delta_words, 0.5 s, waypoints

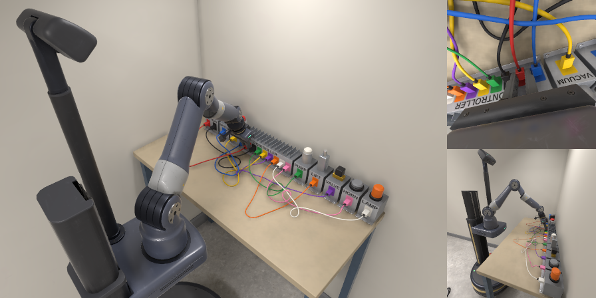R 83 885 1204, 29 91 29, -70 0 71, 17. Base. Camera 939, -2 60 80, 100 3 0

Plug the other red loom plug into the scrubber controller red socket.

R left 2 near 1 tipaway 1 tipright 1 close 17 B500500500
